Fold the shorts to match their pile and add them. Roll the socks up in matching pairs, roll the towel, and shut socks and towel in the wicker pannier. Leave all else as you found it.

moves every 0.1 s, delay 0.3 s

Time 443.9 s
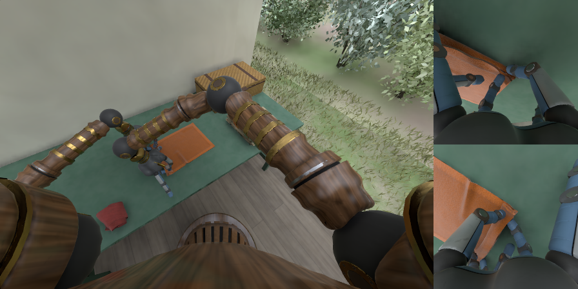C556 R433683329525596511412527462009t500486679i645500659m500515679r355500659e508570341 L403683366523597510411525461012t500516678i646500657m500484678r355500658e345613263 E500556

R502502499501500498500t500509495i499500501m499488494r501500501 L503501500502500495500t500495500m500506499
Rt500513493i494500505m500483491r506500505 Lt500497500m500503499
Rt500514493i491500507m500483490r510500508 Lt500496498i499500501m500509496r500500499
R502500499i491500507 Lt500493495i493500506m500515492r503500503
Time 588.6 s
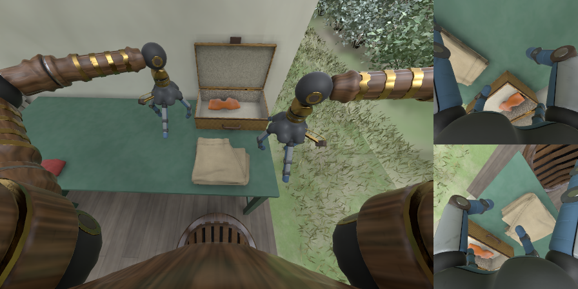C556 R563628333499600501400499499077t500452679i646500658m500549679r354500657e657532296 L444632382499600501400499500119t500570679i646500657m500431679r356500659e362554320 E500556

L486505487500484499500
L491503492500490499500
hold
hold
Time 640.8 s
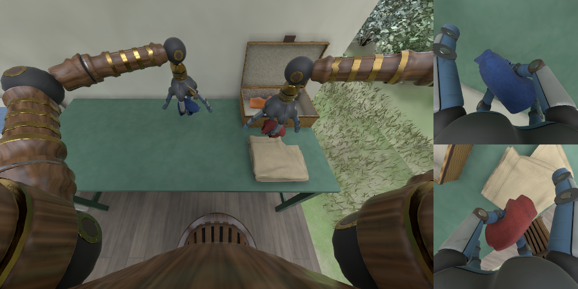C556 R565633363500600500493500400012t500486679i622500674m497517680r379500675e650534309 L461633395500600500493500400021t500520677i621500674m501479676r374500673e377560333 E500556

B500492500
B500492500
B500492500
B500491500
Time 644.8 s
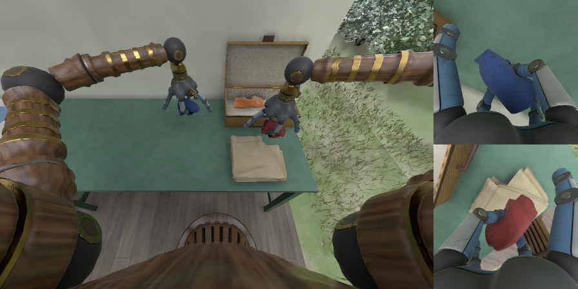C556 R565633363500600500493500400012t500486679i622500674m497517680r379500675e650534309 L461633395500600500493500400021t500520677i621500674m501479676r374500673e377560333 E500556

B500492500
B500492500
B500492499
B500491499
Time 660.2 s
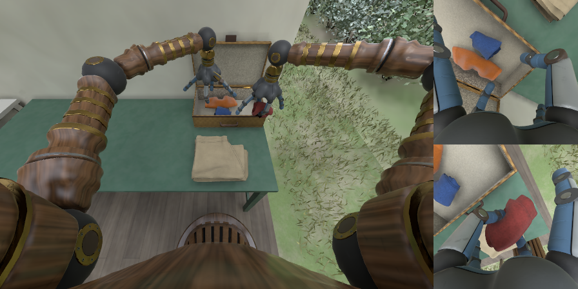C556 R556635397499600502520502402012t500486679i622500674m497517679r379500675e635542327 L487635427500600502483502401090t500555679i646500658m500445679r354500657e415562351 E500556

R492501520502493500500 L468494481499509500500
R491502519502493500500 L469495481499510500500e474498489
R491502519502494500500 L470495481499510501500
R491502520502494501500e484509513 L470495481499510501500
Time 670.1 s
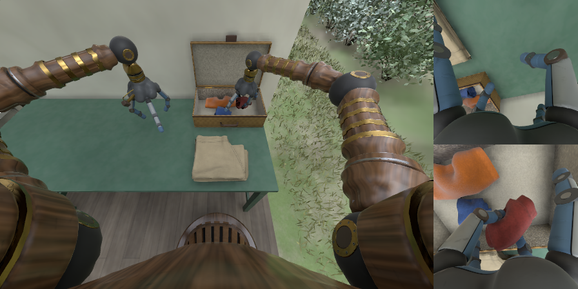C556 R539659438493599510555512417011t500486679i622500674m497517679r379500675e605570348 L422628383501600500412501452090t500555679i646500658m500445679r354500657e351560306 E500556

R500519499e492510503
R501517499e492512502
R501515498e493513501
R501514498e492510503
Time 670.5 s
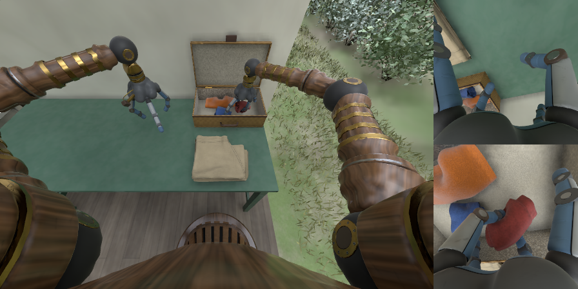C556 R539668438493599510553512416011t500486679i622500674m497517679r379500675e604575348 L422628383501600500412501452090t500555679i646500658m500445679r354500657e350560306 E500556

R501511499
R501508499 L501499499
R501506499500500500500
R501505499
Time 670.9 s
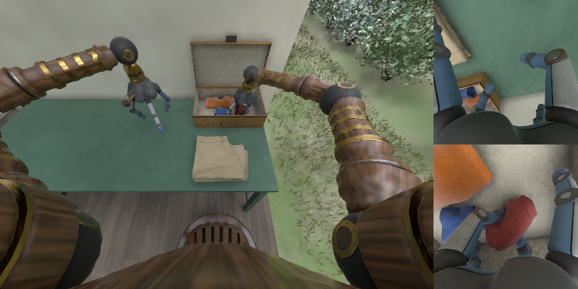C556 R539675438493599510552512416011t500486679i622500674m497517679r379500675e603579348 L422629383501600500412501452090t500555679i646500658m500445679r354500657e350560306 E500556

R501502499
hold
hold
hold
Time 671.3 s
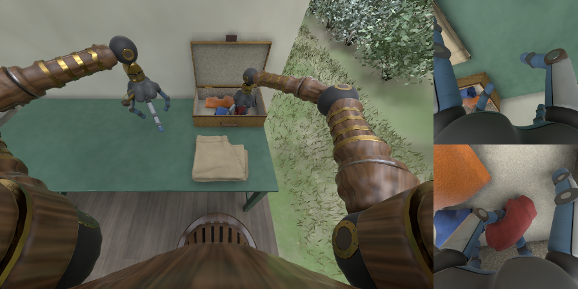C556 R539679438493599510552512416011t500486679i622500674m497517679r379500675e602580348 L422628383501600500412501452090t500555679i646500658m500445679r354500657e351559306 E500556

R501500498t500502498i501500499m503494497r498500499
Rt500485501i510500494m503512500r489500494
Rt500470501i516500490m503527500r484500490
Rt500462500i516500489m502533500r484500489
Rt500474499i514500489m500532500r486500489
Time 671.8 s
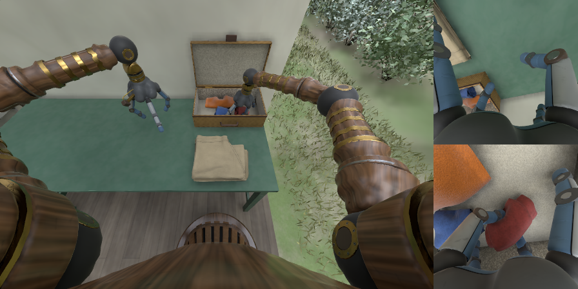C556 R539679438494599510552512416013t500485679i622500674m497517679r378500674e602580348 L422628383501600500412501452090t500555679i646500658m500445679r354500657e351559306 E500556

Rt500483499i510500492m500526500r489500491
R501499499i506500496m500521499
Ri503500498m500516500
Ri501500499m500512500
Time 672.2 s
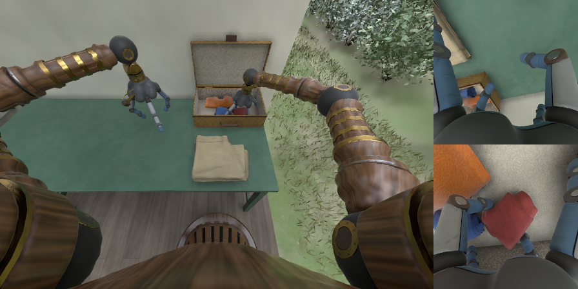C556 R539679438494599510553512416082t500447679i640500661m500549678r359500662e602580348 L422628383501600500412501452090t500555679i646500658m500445679r354500657e351560306 E500556

Rm500507500
Ri504500497m500505501
Ri503500497m500502501
Ri504500496m500500502
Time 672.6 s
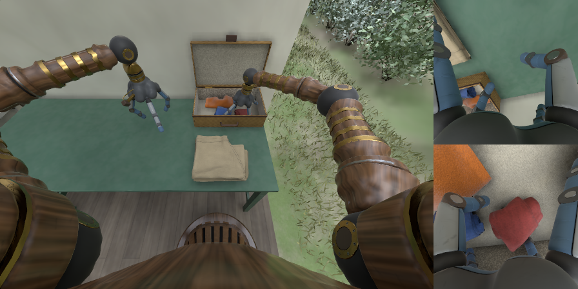C556 R540679438494599510553512416103t500441679i643500661m500564678r354500658e602580348 L422628383501600500412501452090t500555679i646500658m500445679r354500657e351560306 E500556

Rm500499502
R500499499i501500499m500498502
R500500499m500498501
Rm500497501
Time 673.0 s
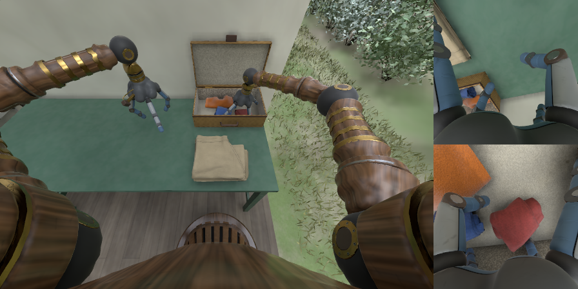C556 R540679438494599510553512416104t500441679i645500658m500565678r354500658e602580348 L422628383501600500412501452090t500555679i646500658m500445679r354500657e351560306 E500556

Rm500496500
Rm500496500
R501500499m500496500
Rm500497500
Rm500497500
hold
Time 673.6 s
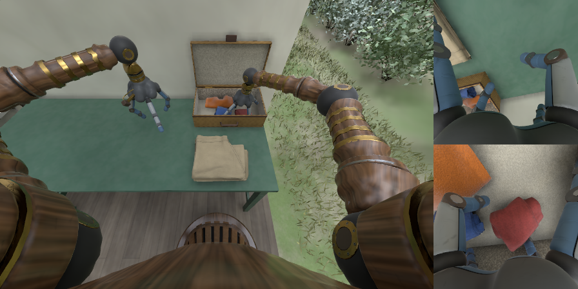C556 R539678438494599510553511416100t500441679i646500657m500561679r354500658e601580348 L422628383501600500412501452090t500555679i646500658m500445679r354500657e351560306 E500556

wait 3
R501499498t500497499m500503499
Rt500492500m500510499
R502498498500500500500t500487500m500518499
hold
R502497498499500500500m500508500
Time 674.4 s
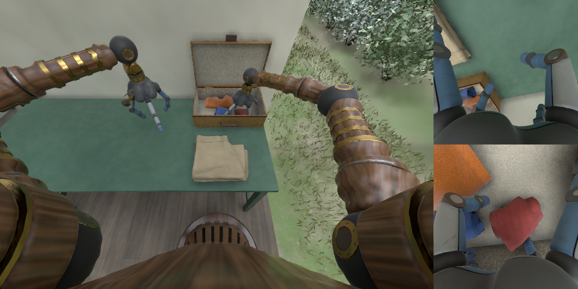C556 R540678438494599510553512416098t500441679i646500657m500558679r354500658e602580348 L422628383501600500412501452090t500555679i646500658m500445679r354500657e351559306 E500556

R502497498499500499500m500501501
R501497499499500499500t500499500
R500497498498500499500
R501496497497501498500m500499500e487497505
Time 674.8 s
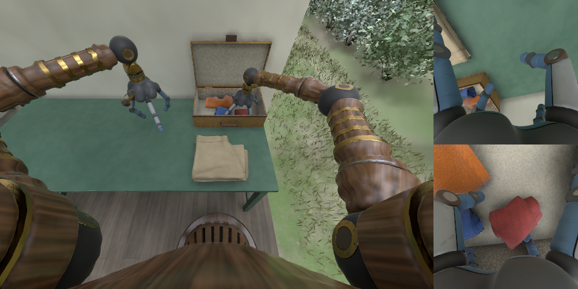C556 R540678437494599509553511416126t500428679i646500657m500574678r354500658e602580348 L422628383501600500412501452090t500555679i646500658m500445679r354500657e351559306 E500556

R501494497497501498500e486494506
R500490497496501498500e486498505
R500487496496501498500e487503505
R501484497496501498500e487499505
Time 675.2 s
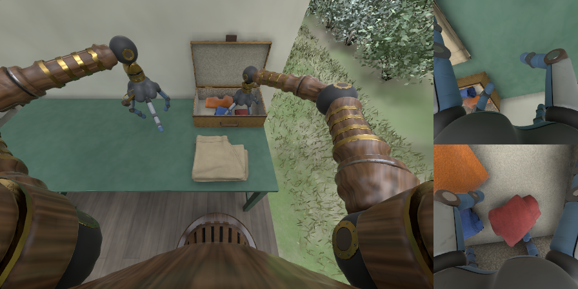C556 R540677437496600506552507415126t500427679i646500658m500573679r354500658e600579348 L422628383501600500412501452090t500555679i646500658m500445679r354500657e350560306 E500556

R501481498496501498500e486495505
R501476497497502498500
R501473496499503499500
R502469496500503500500
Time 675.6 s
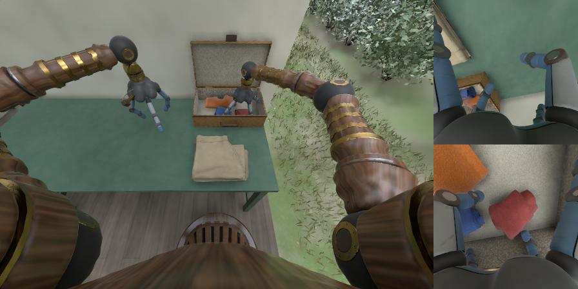C556 R540672436499600500551501414126t500427679i645500658m500573679r354500658e597577350 L422628383501600500412501452090t500555679i646500658m500445679r354500657e351559306 E500556

R502466497501504500500
R501464496501506500500e503483500
R501466496502508501500e505480500
R501478497e502489500
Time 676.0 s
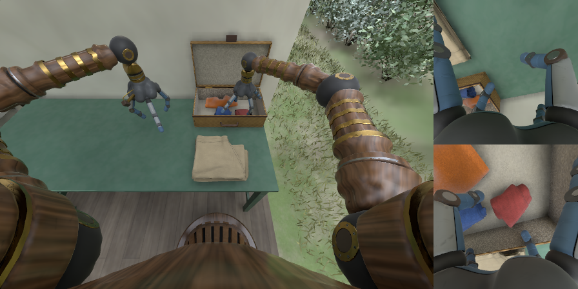C556 R540661435501600498549498413126t500427679i644500659m500573679r354500658e598571350 L422628383501600500412501452090t500555679i646500658m500445679r354500657e351560306 E500556

hold
hold
hold
hold
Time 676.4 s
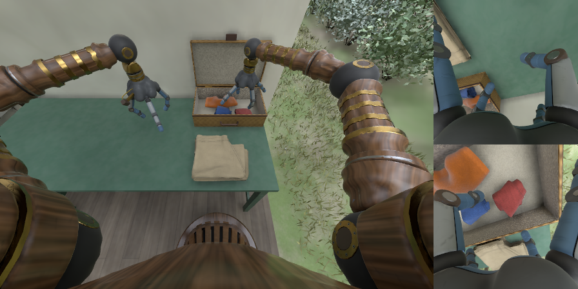C556 R541646434500600501541501409126t500427679i646500658m500573679r354500658e602562349 L422627383501600500412501452090t500555679i646500658m500445679r354500657e351559306 E500556

hold
R500487496500508501500t500506500m500495500
R500476494500515502500t500511500m500489500
R501472493500517502500t500512500m500488500
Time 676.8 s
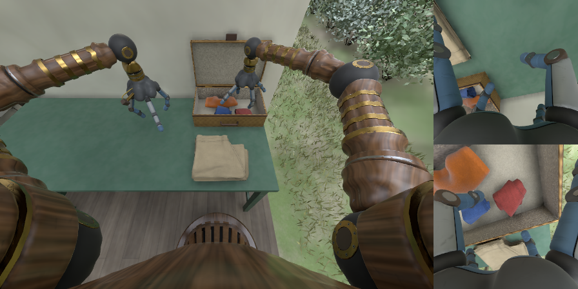C556 R541647434500600500541500409126t500427679i646500658m500573679r354500658e602562349 L422627383501600500412501452090t500555679i646500658m500445679r354500657e351559306 E500556

R501474493499517502500t500512500m500488500e501487499
R500474495499517502500t500511500m500488500
R499476496499516502500t500503499i499500501m500496499r501500501
R499477496499516502500t500506498i494500505m500491498r507500506
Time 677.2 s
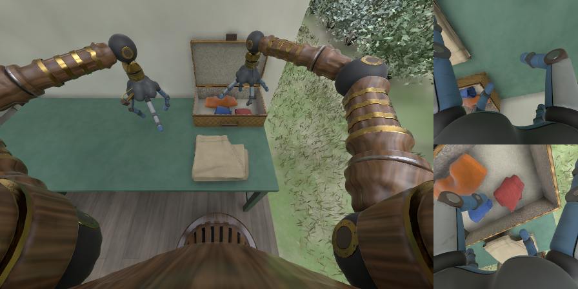C556 R540639432498600501524501403108t500437679i646500658m500564679r354500658e605559348 L422627383501600500412501452090t500555679i646500658m500445679r354500657e351559306 E500556

R500479497500516503500t500502500i501500500m500496500r499500500
R499480498502516505500t500503500i501500500m500497500r499500500
R499480498503515507500t500499501i503500497m500500501r496500497e511495495
R499481499504515507500t500501500i500500499m500498500r499500499e513495493
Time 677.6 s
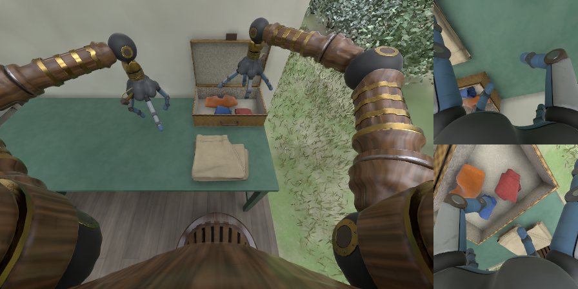C556 R540629431496600500502500400090t500445679i645500658m500555679r355500658e606553347 L422626383501600500412501452090t500555679i646500658m500445679r354500657e351559306 E500556

R499482499504514507500t500500501i501500499m500500501e513495492
R498484499504514508500i505500496
R497483500504515508500i505500496m500501500r499500499
R497484500504515508500
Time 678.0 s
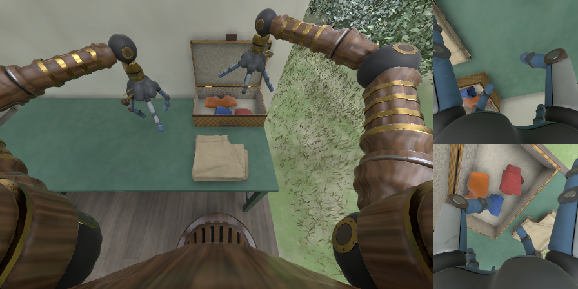C556 R538620431487599506475503403084t500448679i643500661m500551679r354500658e612550344 L422627383501600500412501452090t500555679i646500658m500445679r354500657e350559306 E500556

R497484500504514507500
R497485500504514507500e510497493
R497485501505515507500e509496494
R496486501505515508500e509498494
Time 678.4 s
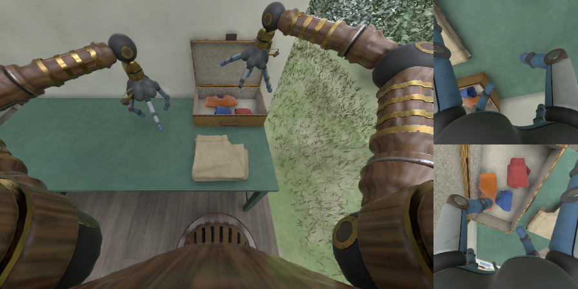C556 R537613432479596516453504412084t500448679i646500658m500552679r354500658e619548340 L422626383501600500412501452090t500555679i646500658m500445679r354500657e350559306 E500556

R495486500504514508500e507498495
R496487501504514507500e506497495
R496487501505514507500e505497496
R496487502507513507500e507497494
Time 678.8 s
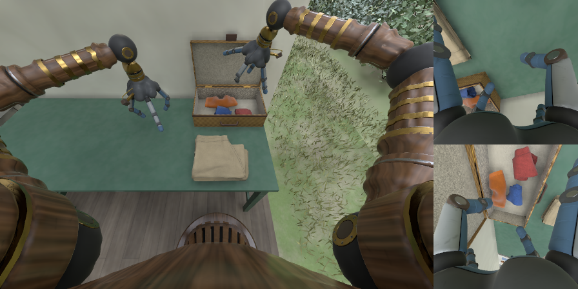C556 R535607433474592528434504425084t500448679i645500659m500552679r354500657e624546336 L422627383501600500412501452090t500555679i646500658m500445679r354500657e350559306 E500556

R495487503510512506500
R494488504512511505500
R494489506513510505500
R493490508513510505500
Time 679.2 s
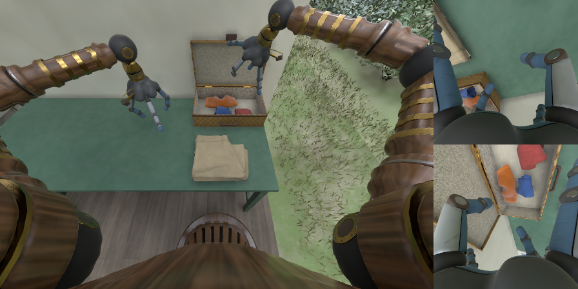C556 R532601434471587540419501441084t500448679i645500659m500552679r354500657e628543333 L422627383501600500412501452090t500555679i646500658m500445679r354500657e350559306 E500556

R493490510513510505500
R492490511513510505500
R492490513513510505500e492508508
R492490514513511505500
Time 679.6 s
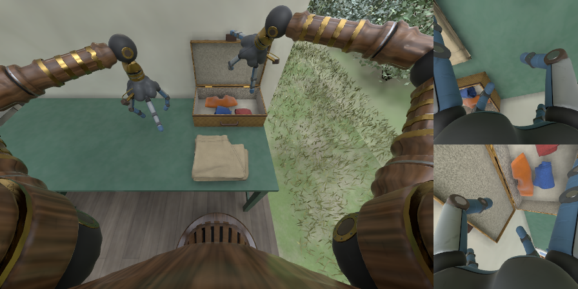C556 R529596438473576560411504455084t500448679i645500659m500552679r354500657e631542331 L422627383501600500412501452090t500555679i646500658m500445679r354500657e350559306 E500556

R492490515514511505500
R493491516514510505500
R492492517513510504500
R493492519514510504500
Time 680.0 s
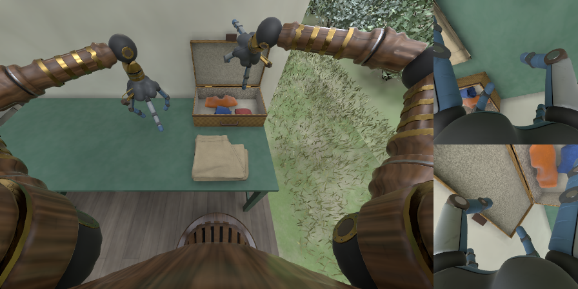C556 R526591445478561576405503470084t500448679i645500659m500552679r354500657e628544333 L422627383501600500412501452090t500555679i646500658m500445679r354500657e350559306 E500556

R493492520515509503500
R494492523516508502500e478523515
R494492527516507501500
R494492531517507501500
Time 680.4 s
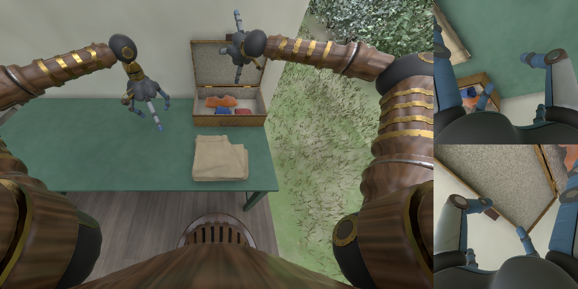C556 R523588452486546588401501484084t500448679i645500659m500552679r354500657e622554339 L422627383500600500412501452090t500555679i646500658m500445679r354500657e350559306 E500556

R495494530516506500500
R497497518510504500500
R501498505
R503499499
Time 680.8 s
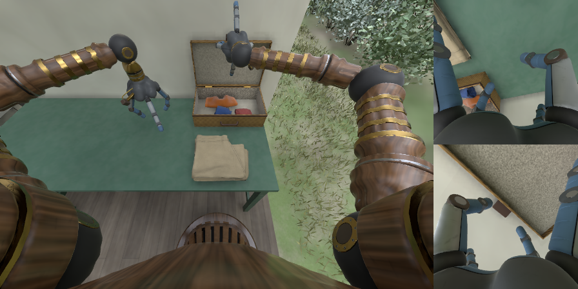C556 R519583466496521598400499496084t500448679i645500659m500552679r354500657e613564345 L422627383500600500412501452090t500555679i646500658m500445679r354500657e351559306 E500556

hold
hold
hold
hold
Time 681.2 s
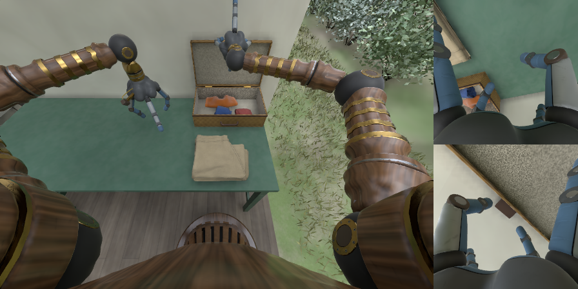C556 R518582471499513599400499499084t500448679i645500659m500552679r354500657e609568346 L422627383501600500412501452090t500555679i646500658m500445679r354500657e351559306 E500556

R502499500
R502499499
hold
hold
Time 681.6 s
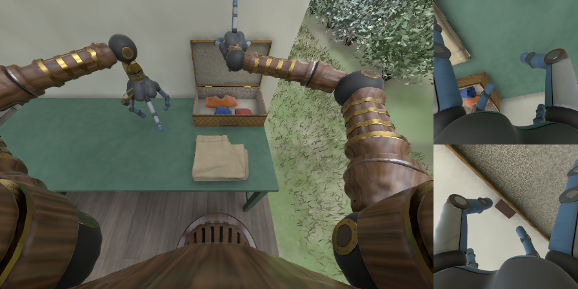C556 R518582471499513599400500499084t500448679i645500659m500552679r354500657e608568346 L422627383501600500412501452090t500555679i646500658m500445679r354500657e351559306 E500556

hold
R501500505501500500500t500506499m500495500e495500502
R501501511502500499500e491501504
R501501513502500499500t500506500e489503505
R500501512t500501500m500499500
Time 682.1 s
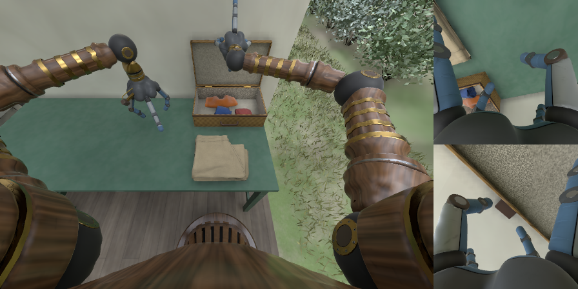C556 R519582471499513599400500499084t500448679i645500659m500552679r354500657e608568346 L422627383501600500412501452090t500555679i646500658m500445679r354500657e351559306 E500556

R502499511t500504499i499500500m500494499r504500503
R502500510t500501500i501500499m500498500r500501500
R501500508t500502499m500497499r500500501
R501500506t500499501i503500497m500500501r498500498
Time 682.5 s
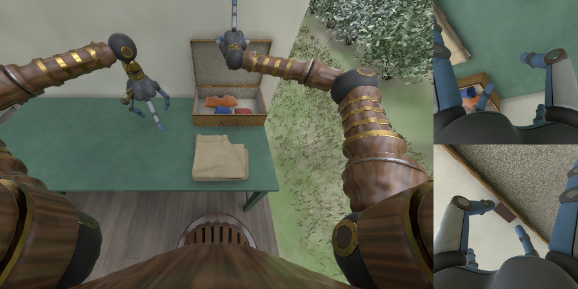C556 R518582477499510599400501499073t500454679i645500659m500547679r354500657e605567348 L422626383501600500412501452090t500555679i646500658m500445679r354500657e351558306 E500556

Ri505500496
R501499500r499500499
Rr497500497
Ri503500497r497500497
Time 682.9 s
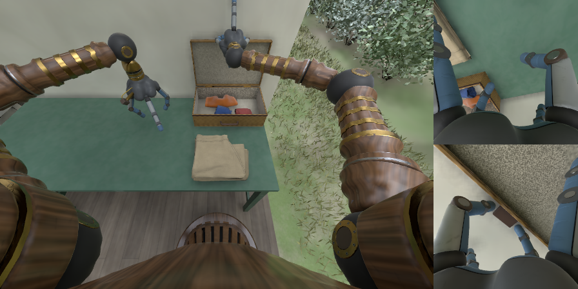C556 R518583481499511599400501499068t500456678i643500661m500544678r354500658e603568349 L422626383501600500412501452090t500555679i646500658m500445679r354500657e351558306 E500556

Rr496500496
hold
R502498498i503500497r495500496
Rr495500496
hold
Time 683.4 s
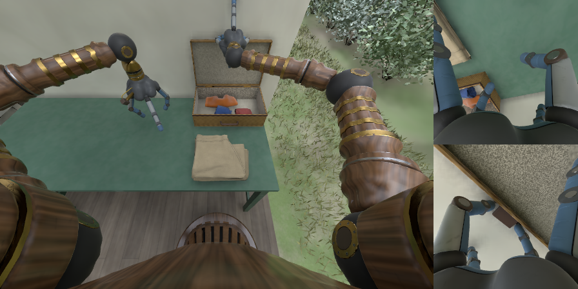C556 R518583482499510599400501499070t500455679i644500660m500544679r358500661e603568349 L422626383501600500412501452090t500555679i646500658m500445679r354500657e351558306 E500556

Rr499500499
Rr499500499
hold
Rt500506500i502500498m500494500
R501499498500500501500
Rt500506500m500494500
R501499499t500506500i503500497m500494500
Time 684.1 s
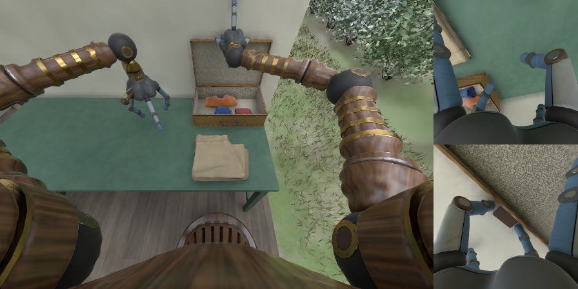C556 R518583481499510599400501499070t500455679i644500660m500544679r355500659e603568349 L422626383501600500412501452090t500555679i646500658m500445679r354500657e351558306 E500556

Rt500505498i503500498m500492497r500500499
Rt500511495i499500500m500484493r503500502
Rt500514493i495500504m500479490r507500506
Rt500513494i492500506m500481491r507500506
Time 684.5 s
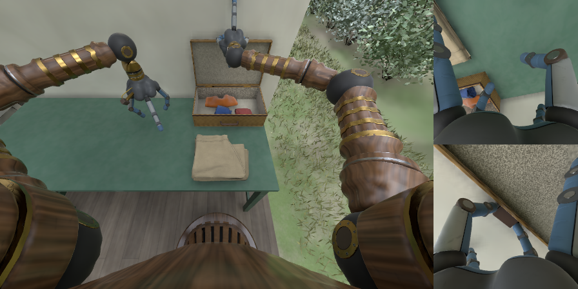C556 R518583481499511599400500499057t500462679i642500661m500539680r355500659e603568349 L422626383501600500412501452090t500555679i646500658m500445679r354500657e351558306 E500556

Rt500514494i492500506m500479491r506500504
Rt500515494i492500506m500478490r505500504
Rt500515493i492500505r505500503
R501499497i492500505m500477489r506500504
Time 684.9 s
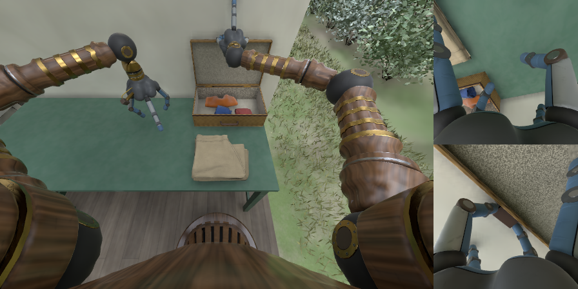C556 R518583481499511599400500499054t500463678i639500663m500537679r364500666e603568349 L422626383501600500412501452090t500555679i646500658m500445679r354500657e351558306 E500556

R501499494499500500500i492500505
R501499491497500500500i492500505m500477490r506500503
R501498487496500500500i492500504r503500502
R501498483496500500500r503500501e505493498
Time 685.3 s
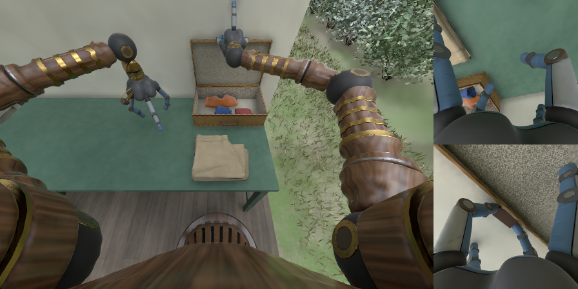C556 R518583481499510599400500499054t500463678i629500670m500537678r370500670e603568348 L422626383501600500412501452090t500555679i646500658m500445679r354500657e351558306 E500556

R501499480495500500500i496500502r504500502e507491497
R501500477494500500500i496500502r502500501e508491497 Le502500503
R501500474494500500500r504500502e508492497
R501501472493500500500e509493497
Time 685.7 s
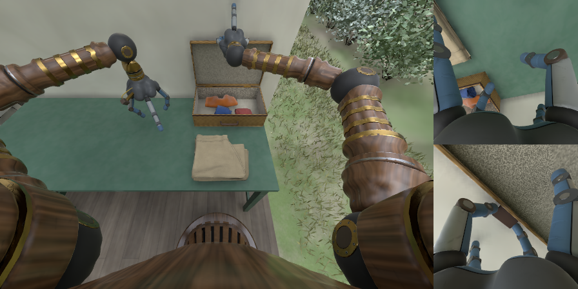C556 R518583476499515599400500499054t500463678i619500675m500537678r375500673e606566348 L422627383501600500412501452090t500555679i646500658m500445679r354500657e351559306 E500556

R500503471493500500500e508493496 Le502501503
R500504470492500501500
R500505470492500500500m501478490r502500501
R500506471492500500500
